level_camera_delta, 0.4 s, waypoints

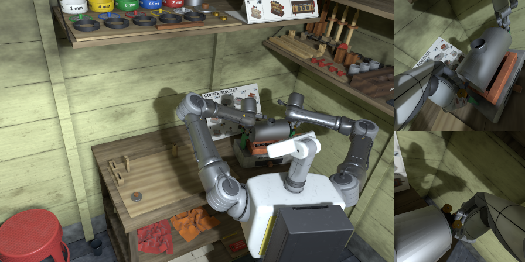R 615 973 1483, 0 100 0, 71 0 71, 20, tips 16 32 134, 26 67 135, 6 69 135, -11 47 60. L 343 973 1416, 0 100 0, -24 0 -97, 19, tips 16 -32 134, 26 -69 136, 6 -67 135, -11 -47 60. Base. Camera 1202, 4 58 82, 100 -7 0

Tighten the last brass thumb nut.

R501500499499419500504t500497500i500503500m500502500r500500500 L501500500500418499504t500502500i500497500m500497500r500500500 B500500500
